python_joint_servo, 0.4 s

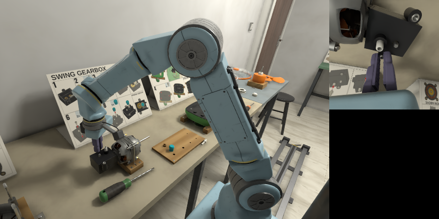R joints -40 26 -16 102 -8 62 -26, 491 228 88, 0 0 -100, -49 87 0, 8. Torso joints 365. Base. Camera 16 458 509, 57 -67 -47, -73 -68 7
arm.servo_j([-0.690, 0.453, -0.276, 1.787, -0.137, 1.081, -0.457])
arm.gripper.move(0.008)
torso.move(0.365)
base.move(0.000, 0.000, 0.000)

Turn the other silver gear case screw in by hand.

arm.servo_j([-0.841, 0.491, -0.495, 1.768, -0.028, 1.122, 0.323])
arm.gripper.move(0.000)
